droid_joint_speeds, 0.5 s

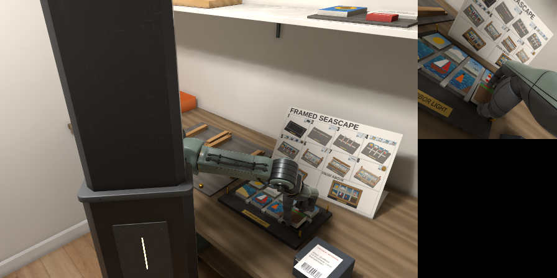R joints 112 3 85 34 -72 -67, 23 -453 56, 0 0 -100, 63 -77 -1, 33, tips 19 21 149, 19 91 150, 8 54 76, -14 51 67. Torso joints 826. Base. Camera -776 -137 782, 88 -5 -47, -7 -100 -3

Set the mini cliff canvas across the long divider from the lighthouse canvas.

[0.00, -0.01, 0.00, 0.00, 0.02, -0.01, 0.85, 0.000, 0.000, 0.000, 0.000, 0.000, 0.000, 0.000, 0.000, 0.000, 0.000, 0.000, 0.000, 0.000, 0.000, 0.000, 0.000]
